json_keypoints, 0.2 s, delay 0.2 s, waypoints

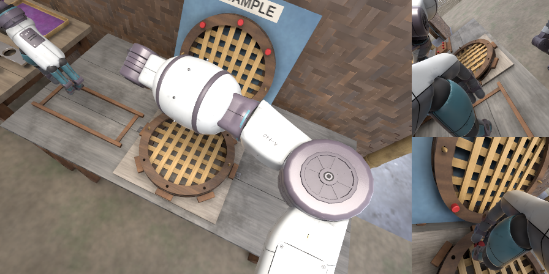R 805 120 131, 0 -1 -100, 76 -65 1, 5, tips 22 44 153, 33 69 154, 8 71 155. L 655 444 201, 1 -2 -100, 8 100 -2, 42, tips 21 -26 153, 29 -89 154, 6 -89 155. Base. Camera 386 -57 729, 48 7 -87, 37 -92 13
{"right": {"points": [804.9, 121.4, 251.4, 795.7, 128.8, 131.3, 814.9, 112.2, 131.5], "thumb": [21.9, 44.1, 152.9], "index": [33.2, 69.1, 154.2], "middle": [8.0, 70.7, 154.8]}, "left": {"points": [653.2, 446.5, 321.3, 657.4, 474.8, 200.7, 652.2, 412.7, 202.0], "thumb": [20.8, -26.2, 153.2], "index": [29.4, -88.7, 154.1], "middle": [6.2, -89.1, 154.5]}, "base": [0.0, 0.0, 0.000]}

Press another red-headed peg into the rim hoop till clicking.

{"right": {"points": [803.4, 144.1, 227.4, 797.0, 150.5, 107.3, 812.0, 137.3, 107.5], "thumb": [22.3, 62.4, 146.4], "index": [31.7, 61.0, 151.1], "middle": [7.7, 57.3, 148.2]}, "left": {"points": [653.3, 446.3, 321.5, 657.6, 474.8, 200.8, 652.3, 412.0, 202.3], "thumb": [20.9, -26.2, 153.3], "index": [29.4, -88.0, 154.1], "middle": [6.2, -89.2, 154.5]}, "base": [0.1, 0.3, 0.000]}
